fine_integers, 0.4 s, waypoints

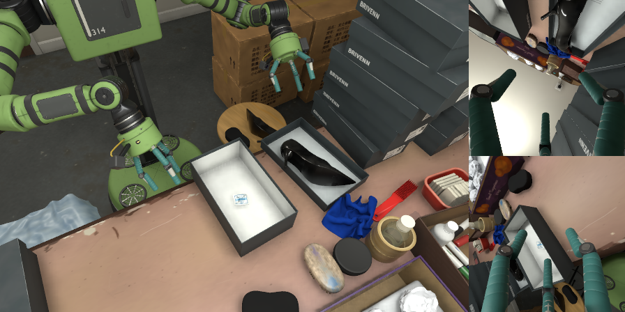R 589 -30 979, 59 21 -78, -7 -95 -31, 67. L 492 397 1013, 84 -15 -51, -34 60 -73, 99. Camera 1013 -82 1594, -53 29 -80, 47 88 0
58854,-2955,97884,-27165,2370,-8653,6701,49205,39707,101320,-8917,20032,-6942,9897

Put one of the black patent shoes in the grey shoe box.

57639,-9391,99287,-26920,1688,-8790,7036,53882,39570,97592,-1232,22988,-1621,9899
